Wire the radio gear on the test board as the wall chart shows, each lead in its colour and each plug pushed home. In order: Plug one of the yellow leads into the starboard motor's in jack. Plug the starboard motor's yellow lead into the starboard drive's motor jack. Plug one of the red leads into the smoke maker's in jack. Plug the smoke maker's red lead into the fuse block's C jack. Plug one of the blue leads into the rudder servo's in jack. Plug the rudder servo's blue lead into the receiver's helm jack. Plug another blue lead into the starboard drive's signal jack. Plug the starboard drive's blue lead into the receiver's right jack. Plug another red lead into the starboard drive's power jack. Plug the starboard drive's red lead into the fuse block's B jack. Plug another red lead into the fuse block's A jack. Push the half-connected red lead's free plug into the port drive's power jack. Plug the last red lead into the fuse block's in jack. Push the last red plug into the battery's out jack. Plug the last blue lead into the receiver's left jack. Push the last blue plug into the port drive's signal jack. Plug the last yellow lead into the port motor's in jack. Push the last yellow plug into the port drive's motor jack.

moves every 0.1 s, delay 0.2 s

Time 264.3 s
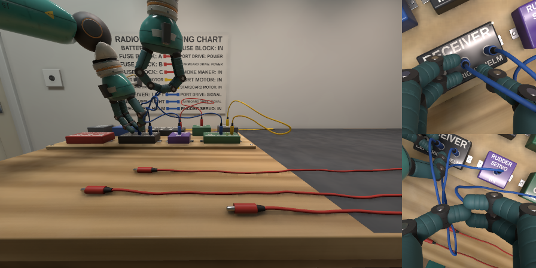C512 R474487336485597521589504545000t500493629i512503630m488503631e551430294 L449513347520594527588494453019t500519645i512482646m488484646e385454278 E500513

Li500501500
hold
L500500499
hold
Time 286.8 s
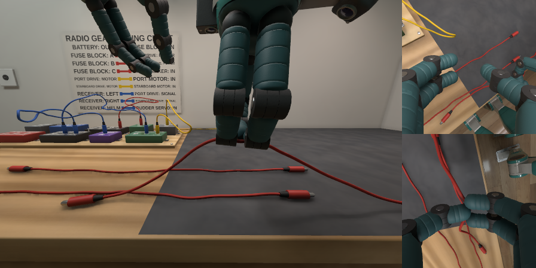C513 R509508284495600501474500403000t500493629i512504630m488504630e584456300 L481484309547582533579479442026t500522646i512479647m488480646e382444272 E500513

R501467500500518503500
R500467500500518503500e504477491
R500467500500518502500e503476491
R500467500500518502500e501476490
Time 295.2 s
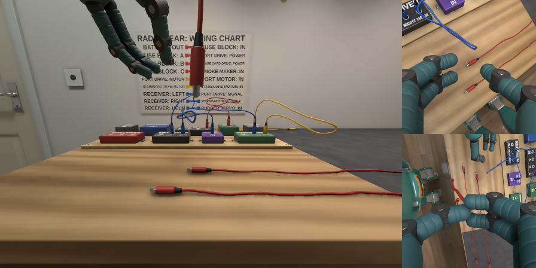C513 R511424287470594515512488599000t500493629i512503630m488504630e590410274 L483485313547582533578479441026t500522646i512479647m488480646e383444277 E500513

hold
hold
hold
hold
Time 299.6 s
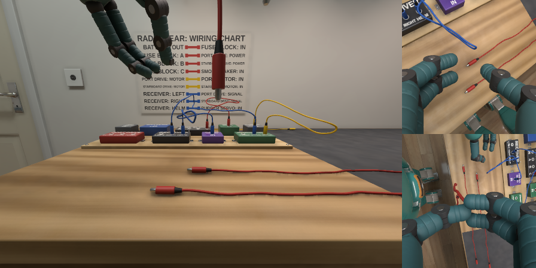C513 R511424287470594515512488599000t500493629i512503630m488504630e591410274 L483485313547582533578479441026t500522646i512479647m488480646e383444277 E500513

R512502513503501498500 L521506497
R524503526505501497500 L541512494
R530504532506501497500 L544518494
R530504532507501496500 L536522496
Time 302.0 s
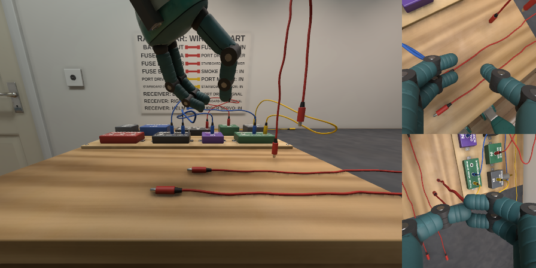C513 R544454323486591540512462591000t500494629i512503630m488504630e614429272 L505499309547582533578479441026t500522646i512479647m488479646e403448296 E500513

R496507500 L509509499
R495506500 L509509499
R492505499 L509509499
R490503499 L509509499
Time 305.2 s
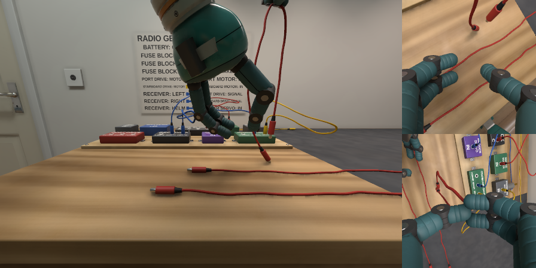C513 R534460323486591540512462592000t500494629i512503630m488504630e609429277 L516510308548582533578478441026t500522646i512479647m488479646e415455303 E500513

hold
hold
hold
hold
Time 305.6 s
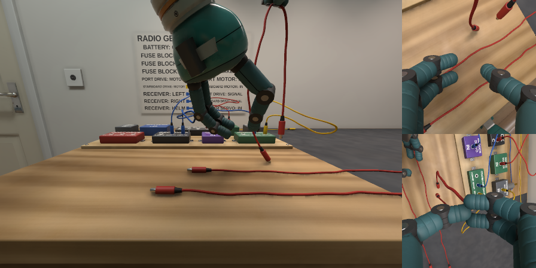C513 R534460323486591540512462592000t500494629i512503630m488504630e609429277 L516510308548582533578478441026t500522646i512479647m488479646e415455303 E500513

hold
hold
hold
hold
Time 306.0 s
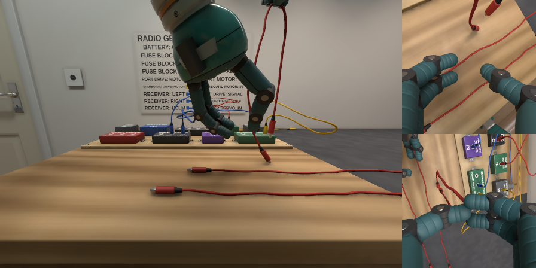C513 R534460323486591540512462592000t500494629i512503630m488504630e609429277 L516510308548582533578478441026t500522646i512479647m488479646e415455303 E500513

R500497500 L511508503499504497500
R500495500 L522516506498508493500e505517504
R500495500 L524518508497509492500e505520504
R500496500 L522516510497508493500
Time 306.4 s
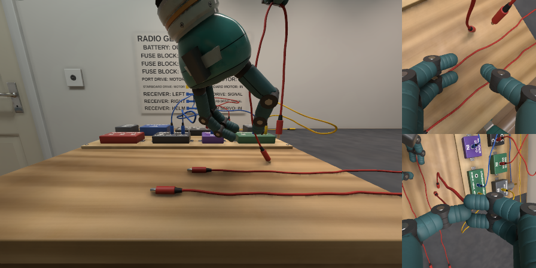C513 R534459323486591540512462592000t500494629i512503630m488504630e609429277 L519512309551581530575475438026t500522646i512479647m488479646e416457304 E500513

R500498500 L518513511499505495500
L514508513
L511507514
L509506514
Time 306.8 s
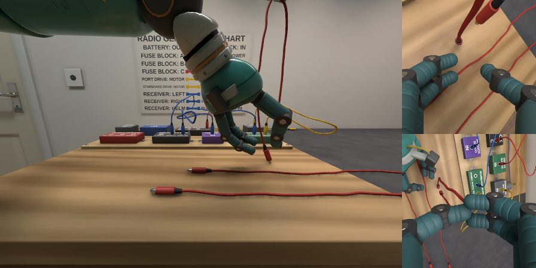C512 R532453320485591540511462592000t500494629i512503630m488504630e607424276 L526514311560576523567467433026t500522646i512479647m488479646e417461301 E500513

L506503508
hold
hold
hold
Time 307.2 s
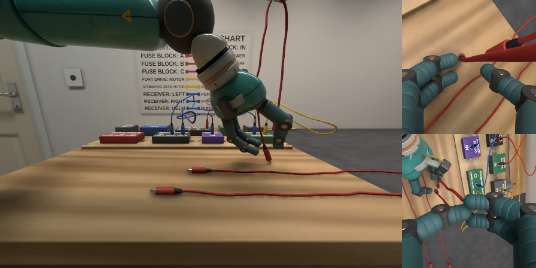C512 R532453320485591540511462592000t500494629i512503630m488504630e607424276 L529516316560576523567467433026t500522646i512479647m488479646e420463302 E500513

hold
hold
hold
hold
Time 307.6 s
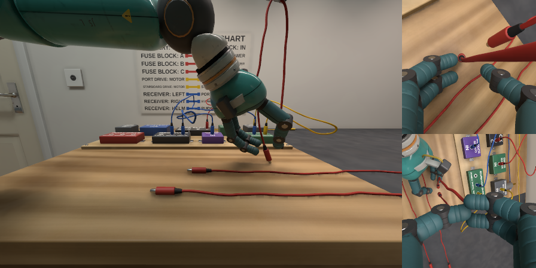C512 R532453320485591540511462592000t500494629i512503630m488504630e607424276 L530516316560576524567467433026t500522646i512479647m488479646e420463302 E500513

hold
hold
hold
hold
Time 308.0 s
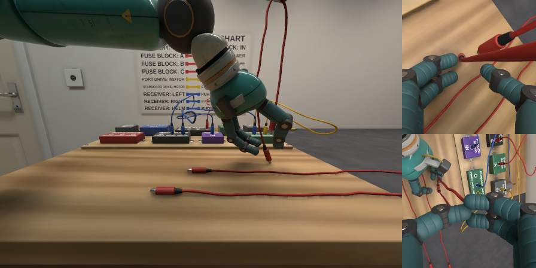C512 R532453320485591540511462592000t500494629i512503630m488504630e607424276 L529516316560576524567467433026t500522646i512479647m488479646e420463302 E500513

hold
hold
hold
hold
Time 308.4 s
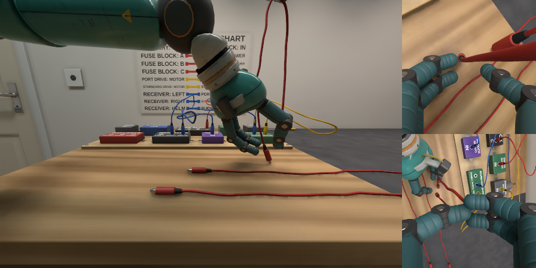C512 R532453320485591540511462592000t500494629i512503630m488504630e607424276 L529516316560576524567467433026t500522646i512479647m488479646e420463302 E500513

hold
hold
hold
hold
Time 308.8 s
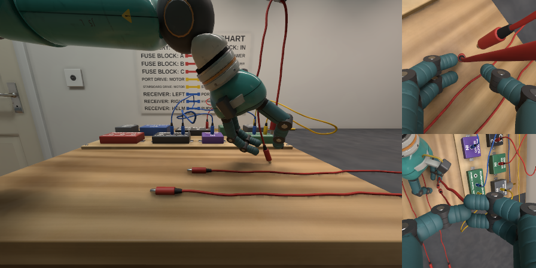C512 R532453320485591540511462592000t500494629i512503630m488504630e607424276 L529516316560576524567467433026t500522646i512479647m488479646e420463302 E500513

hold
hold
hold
L498501502498500499500
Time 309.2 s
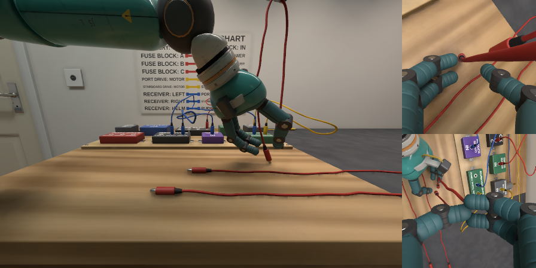C512 R532453320485591540511462592000t500494629i512503630m488504630e607424276 L529516316560576524567467433026t500522646i512479647m488479646e420463302 E500513

L496502503497500498500
hold
L499501501
hold
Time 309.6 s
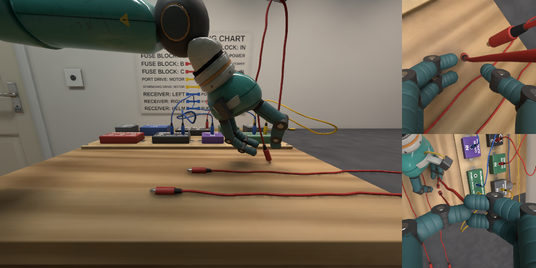C512 R532453320485591540511462592000t500494629i512503630m488504630e607424276 L528516317562576522567465434026t500522646i512479647m488479646e419464302 E500513

hold
hold
hold
hold
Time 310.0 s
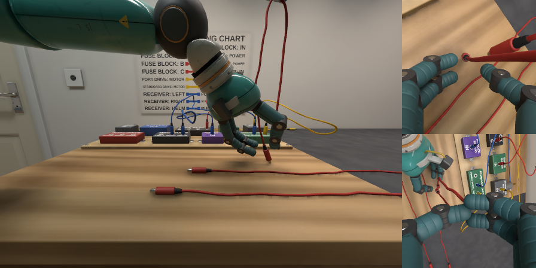C512 R532453320485591540511462592000t500494629i512503630m488504630e607424276 L528516317562576522567464434026t500522646i512479647m488479646e418464302 E500513

hold
hold
hold
hold
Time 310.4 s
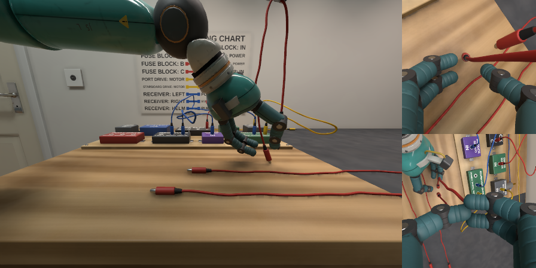C512 R532453320485591540511462592000t500494629i512503630m488504630e607424276 L528516317562576522567465434026t500522646i512479647m488479646e418464302 E500513

hold
hold
hold
hold
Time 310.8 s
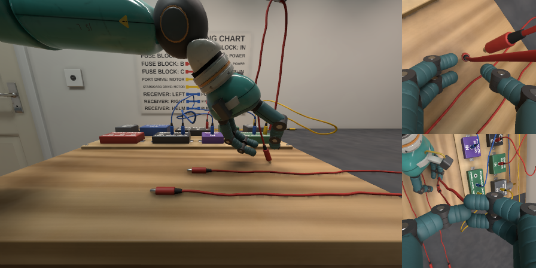C512 R532453320485591540511462592000t500494629i512503630m488504630e607424276 L528516317562576522567465434026t500522646i512479647m488479646e418464302 E500513

hold
hold
hold
L503503502
